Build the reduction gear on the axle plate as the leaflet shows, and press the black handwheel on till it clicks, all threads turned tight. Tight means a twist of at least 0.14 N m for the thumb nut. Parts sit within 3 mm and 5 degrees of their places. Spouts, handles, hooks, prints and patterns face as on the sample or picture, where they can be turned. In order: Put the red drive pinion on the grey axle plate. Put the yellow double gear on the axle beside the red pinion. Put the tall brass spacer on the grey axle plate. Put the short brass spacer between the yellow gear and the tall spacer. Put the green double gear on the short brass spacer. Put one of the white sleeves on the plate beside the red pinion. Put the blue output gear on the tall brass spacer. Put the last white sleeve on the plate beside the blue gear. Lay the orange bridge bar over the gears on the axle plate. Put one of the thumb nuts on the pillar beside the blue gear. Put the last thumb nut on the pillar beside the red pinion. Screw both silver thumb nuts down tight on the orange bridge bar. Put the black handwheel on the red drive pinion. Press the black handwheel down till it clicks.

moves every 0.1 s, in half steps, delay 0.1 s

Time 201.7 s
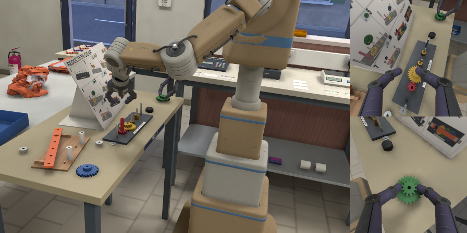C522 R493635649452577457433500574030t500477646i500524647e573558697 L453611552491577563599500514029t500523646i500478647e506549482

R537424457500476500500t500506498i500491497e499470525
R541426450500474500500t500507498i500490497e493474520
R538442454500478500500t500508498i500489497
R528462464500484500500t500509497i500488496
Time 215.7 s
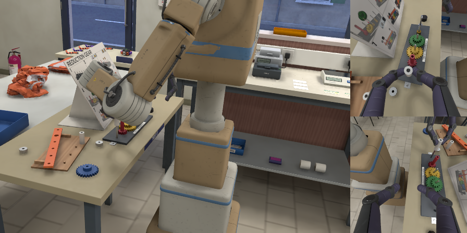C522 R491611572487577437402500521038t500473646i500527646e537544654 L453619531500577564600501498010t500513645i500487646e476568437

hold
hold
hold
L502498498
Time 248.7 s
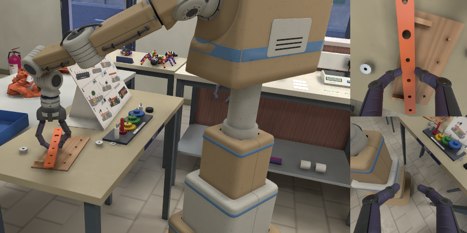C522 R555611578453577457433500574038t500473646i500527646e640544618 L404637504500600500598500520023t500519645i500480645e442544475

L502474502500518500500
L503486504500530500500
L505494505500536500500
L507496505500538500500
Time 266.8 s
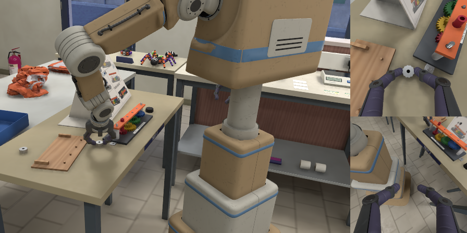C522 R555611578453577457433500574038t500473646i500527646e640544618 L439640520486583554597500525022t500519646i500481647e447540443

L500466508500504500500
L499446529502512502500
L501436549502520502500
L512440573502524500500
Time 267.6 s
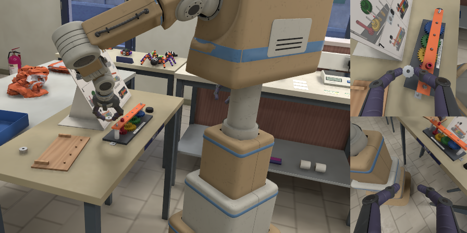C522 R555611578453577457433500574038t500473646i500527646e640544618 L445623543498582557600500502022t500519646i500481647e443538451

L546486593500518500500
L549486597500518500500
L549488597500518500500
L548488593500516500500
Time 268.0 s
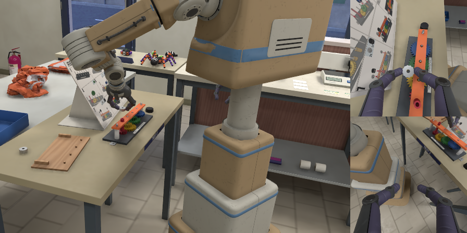C522 R555611578453577457433500574038t500473646i500527646e640544618 L455621563506582557599500488022t500519646i500481647e442544469

L548488593498516500500
L548490593498514500500e521502604
L542494584498512500500e524496595
L532498561500510500500
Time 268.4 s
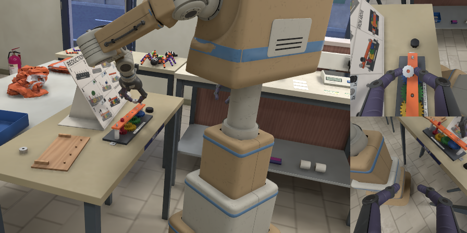C522 R555611579453577457433500574038t500473646i500527646e640544618 L465619583513583555597500477022t500519646i500481647e446547489

L521500537500508500500
L511500516
hold
hold
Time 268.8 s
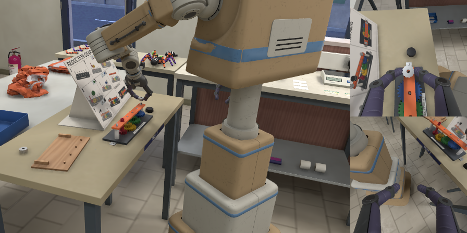C522 R555611579453577457433500574038t500473646i500527646e640544618 L469620591515583554596500473021t500519646i500481647e450547500

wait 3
L497498496
hold
L499496496
hold
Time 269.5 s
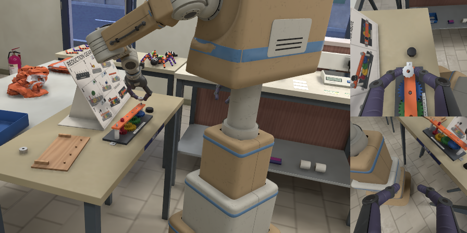C522 R555611579453577457433500574038t500473646i500527646e640544618 L469620591515583554596500473021t500519646i500481647e450547500

hold
L504500497500500502500
L506502497
L506506497500500502500
L501510496
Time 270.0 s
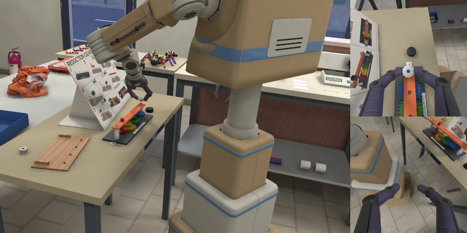C522 R555611579453577457433500574038t500473646i500527646e640544618 L469620590514583554596501473021t500519646i500481647e450547500

L499514496
L500514498
hold
L502500498
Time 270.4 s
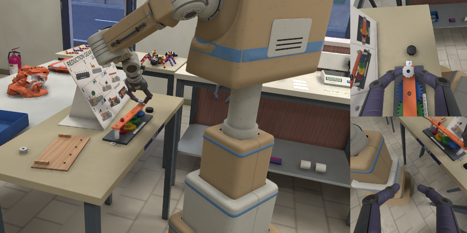C522 R555611579453577457433500574038t500473646i500527646e640544618 L469623590514583554596501473021t500519646i500481647e451549500

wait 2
Lt500496499i500507498
Lt500501500i500501500
Lt500502500i500498500
Lt500504500i500496500
Lt500506500i500494500
Lt500505500
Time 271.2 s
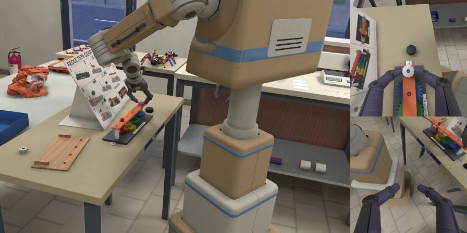C522 R555611579453577457433500574038t500473646i500527646e640544618 L469624590514583554596501473026t500521646i500478647e451549500

Li500497500
hold
hold
hold
L499488492502498500500
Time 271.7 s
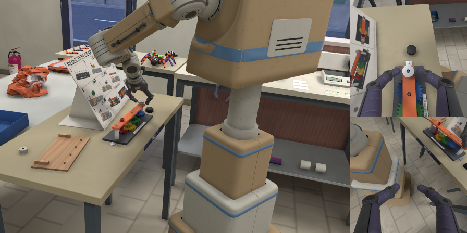C522 R555611579453577457433500574038t500473646i500527646e640544618 L469624590514583554596501473036t500526646i500474647e451549500

L494480481
L486478458504494499500i500501500
L476478435504488499500t500501500i500499500
L466482419506486499500e471490412
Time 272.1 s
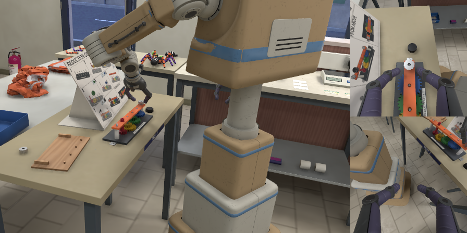C522 R555611579453577457433500574038t500473646i500527646e640544618 L467621584512582556597501477035t500526646i500474647e448548494

L459484414506484499500t500501500e474484407
L456490419506484497500e482484414
L457494431504486497500
L465498454504490499500
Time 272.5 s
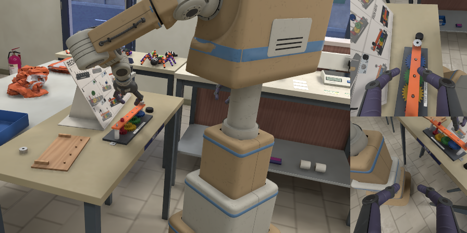C522 R555611578453577457433500574038t500473646i500527646e640544618 L458618568506580560599501488037t500527646i500473647e443546475

L474498472502492500500
L488498488
L497498496
hold
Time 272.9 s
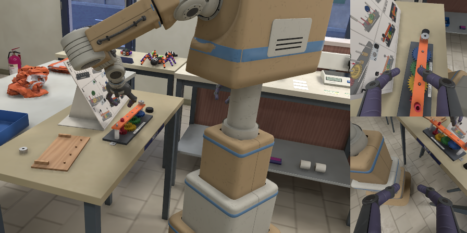C522 R555611579453577457433500574038t500473646i500527646e640544618 L453618563504579561600501493038t500527646i500473647e442544467

hold
hold
hold
L504498499
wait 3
B502503504
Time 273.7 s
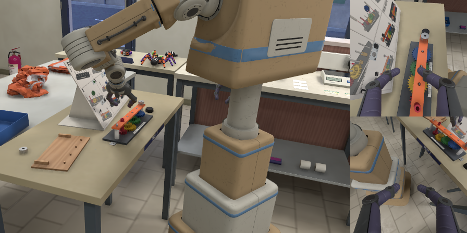C522 R555611578453577457433500574038t500473646i500527646e640544618 L453618563504579561600501493038t500527646i500473647e442544467

B507511517
B514523534
B520534549
B525543560
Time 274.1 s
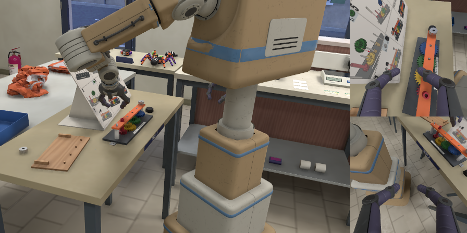C522 R544611577455577454428500569038t500473646i500527646e629544621 L444618555499579561600501499038t500527646i500473647e439544461

B527546566
B526544564
B522538555
B517530543
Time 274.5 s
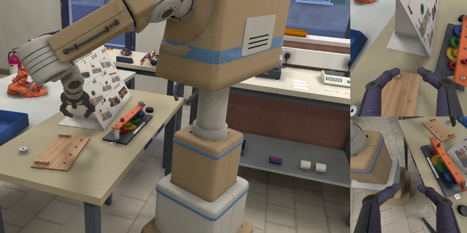C522 R510611568465577446416501555038t500473646i500527646e588544628 L415618527489579560598500518038t500527646i500473647e430544435

B510517525
hold
hold
L503496504
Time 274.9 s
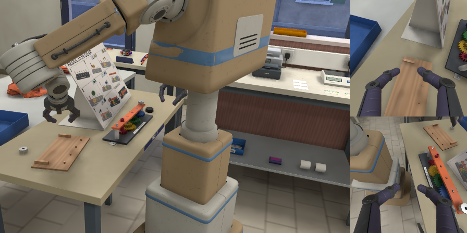C522 R500611563469577444413500549038t500473646i500527646e569544628 L408618517485579559597501524038t500527646i500473647e427544422

hold
hold
hold
hold
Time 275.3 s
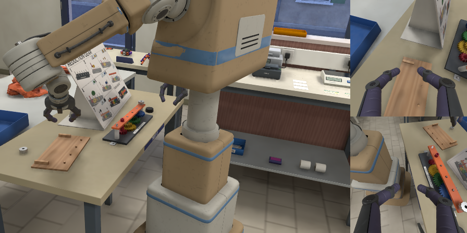C522 R500611563469577444413500550038t500473646i500527646e569544628 L408618517485579559597501524038t500527646i500473647e427544423

hold
L492500491500498500500
L477502484502494500500
L456508470504488501500
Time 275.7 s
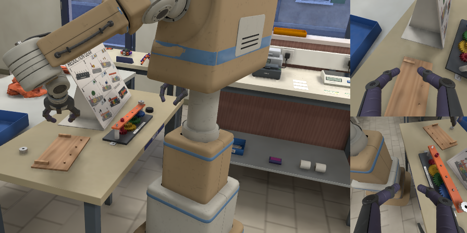C522 R500611564469577444413500550038t500473646i500527646e569544628 L407618516484579559597501525038t500527646i500473647e427544423

L439516456504484501500
L428524450502480502500
L421530448502478502500
L426536451502478502500
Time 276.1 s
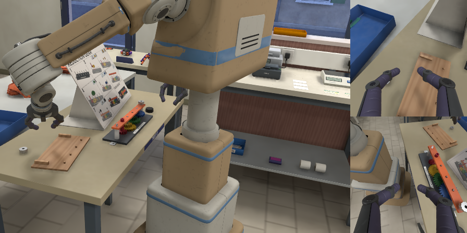C522 R500611563469577444413500550038t500473646i500527646e569544628 L393623508477578558593500537038t500527646i500473647e429544420

L435538455502482502500
L456530470502486502500
L474520482
L490510492500496502500
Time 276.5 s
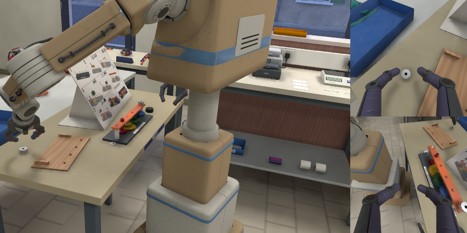C522 R500611563469577444413500550038t500473646i500527646e569544628 L380630500470577557588499547038t500527646i500473647e430547421

hold
hold
hold
L502506500
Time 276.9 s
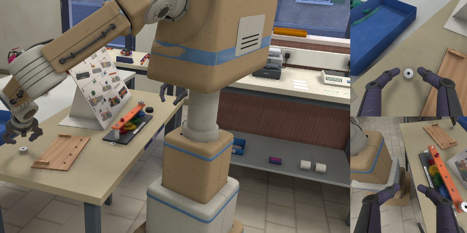C522 R500611563469577444413500550038t500473646i500527646e569544628 L379631499469576557588500548038t500527646i500473647e430548422

L502518500
L502526500498498498500e498510521
L502528500e498510523
L502524500
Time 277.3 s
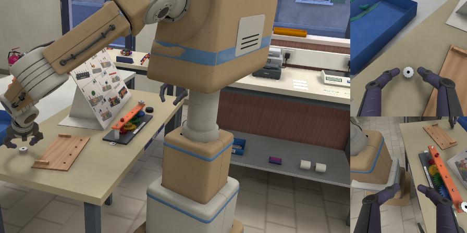C522 R500611563469577444413500550038t500473646i500527646e569544628 L379636499469577556587500549038t500527646i500473647e430549424

L502518498
hold
hold
hold
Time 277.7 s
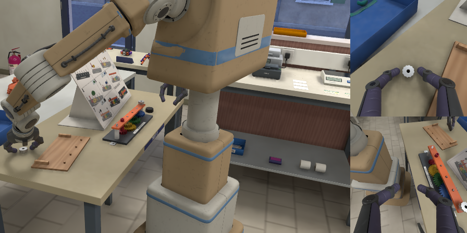C522 R500611563469577444413500550038t500473646i500527646e569544628 L379640499469577555587500549038t500527646i500473647e431551426

Lt500495500i500506499
hold
Lt500495500i500506500
Lt500495500i500505500
Lt500495500i500504500
Lt500495500i500505500
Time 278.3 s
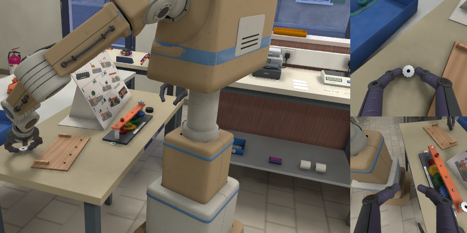C522 R500611563469577444413500550038t500473646i500527646e569544628 L379640499469577555587500549026t500521646i500479647e431551426

Lt500498499i500504499
Lt500496498i500509497
Lt500493497i500514495
L504498499t500492497
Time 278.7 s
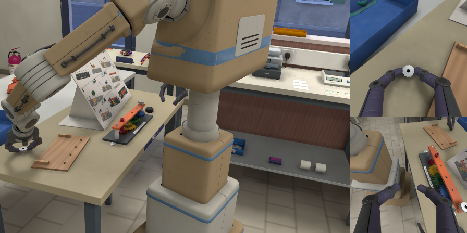C522 R500611563469577444413500550038t500473646i500527646e569544628 L379640499469577555587500549023t500520646i500480647e431551426

Lt500491497i500513495
hold
hold
L506484501500502500500
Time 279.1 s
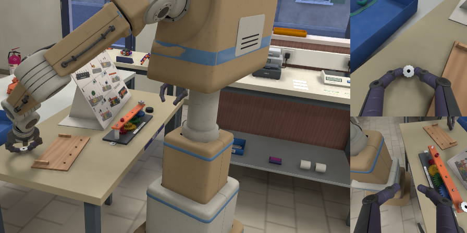C522 R500611563469577444413500550038t500473646i500527646e569544628 L379640499469577555587500549021t500519646i500482646e431551426

L513472506500506500500
L538460517502514500500
L562454529502522500500
L580454536500526500500
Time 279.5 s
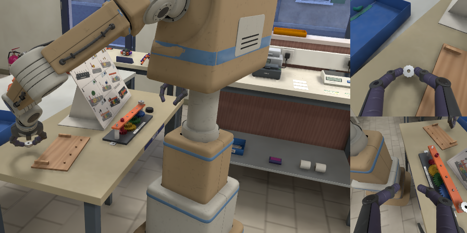C522 R500611563469577444413500550038t500473646i500527646e569544628 L385634502473577558590500543021t500519646i500482646e430549423

L591458540500528500500
L593464542500530500500e495488495
L598468543500530500500e493492503
L594472544502528500500
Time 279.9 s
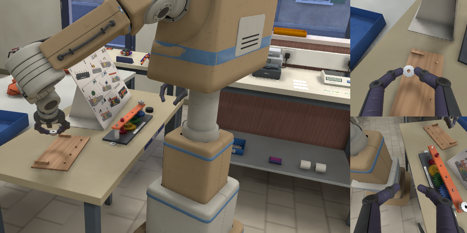C522 R500611563469577444413500550038t500473646i500527646e569544628 L404626510485577562597500523021t500519646i500482646e430546419

L598476545502530498500
L598478543500530498500
L598480545500530500500
L598482543500530500500
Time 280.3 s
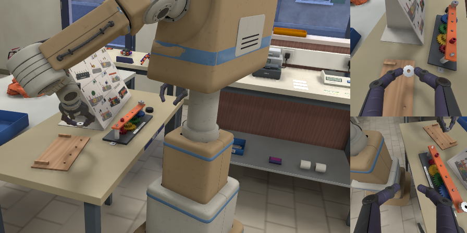C522 R500611563469577444413500550038t500473646i500527646e569544628 L425621519498577564600500502021t500519646i500482646e429547422

L598484545500530500500e494514542
L591490542500528498500e492514546
L584494537502526498500e497516547
L564500527502522500500
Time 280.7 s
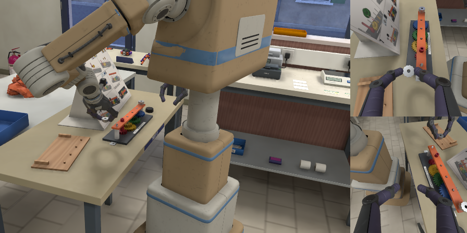C522 R500611564469577444413500550038t500473646i500527646e569544628 L443619527510577563599500484021t500519646i500482646e429550430

L540502517500514500500
L518502507
L506500501500502500500
L502498498
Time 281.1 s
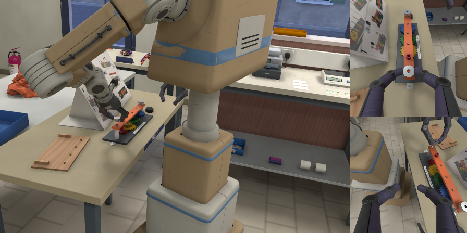C522 R500611564469577444413500550038t500473646i500527646e569544628 L452620532517577561596500473021t500519646i500482646e429552435

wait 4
L500498498
hold
hold
hold
L501500496
L501502496500500502500
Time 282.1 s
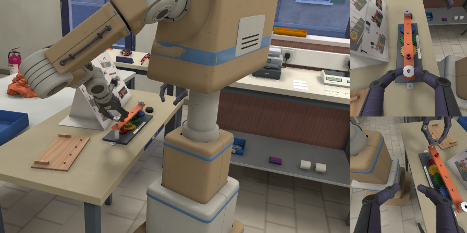C522 R500611564469577444413500550038t500473646i500527646e569544628 L452620532517577562596500473021t500519646i500482646e429552435

L501508496
L502512498
L502514500
L502512500
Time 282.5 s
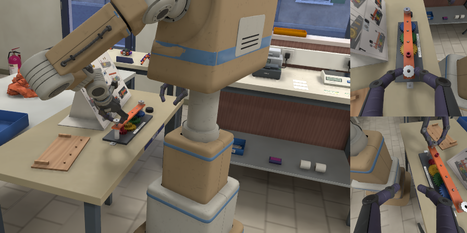C522 R500611564469577444413500550038t500473646i500527646e569544628 L452622531517577562596501473021t500519646i500482646e430553435

L502508498
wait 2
Lt500493498i500509497
Lt500498499i500503499
Lt500501500i500499500
Lt500503500i500497500
Lt500505500i500495500
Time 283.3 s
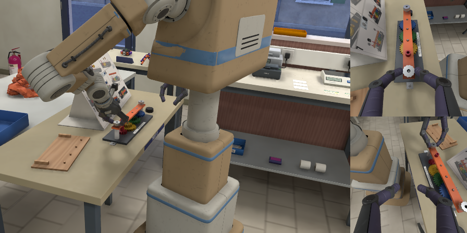C522 R500611564469577444413500550038t500473646i500527646e569544628 L452624531517577562596501473024t500521646i500480646e431554435

Lt500506500i500494500
Lt500504500i500496500
Lt500501500
hold
hold
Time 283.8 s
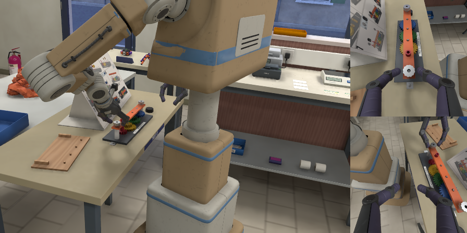C522 R500611564469577444413500550038t500473646i500527646e569544628 L452624531517577562596501473035t500526646i500475646e431554435

R493492503504496497500t500503499i500497499 L502496500496506503500
R479486510509494494500t500506498i500492498 L500496500493512503500
R460486524519488492500t500502500i500498500 L500496502487522505500
R445492535526484489500t500504499i500494499 L500494502483528505500
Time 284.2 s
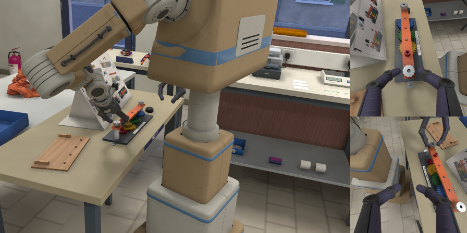C522 R497610565472580447412501547030t500476645i500523645e565544628 L452624531519579558594501467035t500526646i500475646e429553437

R435502543532482486500t500497501i500503501 L500494502481530508500
R434512547534480486500i500503501e371464487 L500496502479532510500
R438522548534480487500e381450484 L502496500480532512500
R439528554537482489500e387448474 L502494502482532512500
